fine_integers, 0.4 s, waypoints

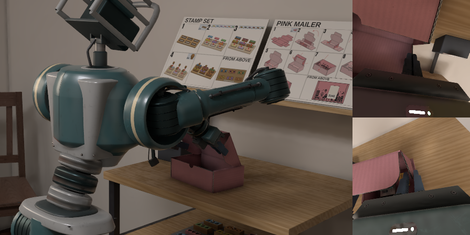R 450 -79 134, 75 -7 -65, -12 -99 -3, 14. L 476 114 110, 94 -6 -35, 5 100 -2, 2. Base. Camera -906 -1229 567, 69 70 -18, 71 -70 2
45013,-7937,13402,28251,-1869,12980,1378,47625,11371,11045,366,19280,-594,174,0,0,0

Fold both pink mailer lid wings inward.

41257,-9312,14264,30055,-1957,8093,1778,47720,11406,10934,345,19294,-544,0,13,3,0
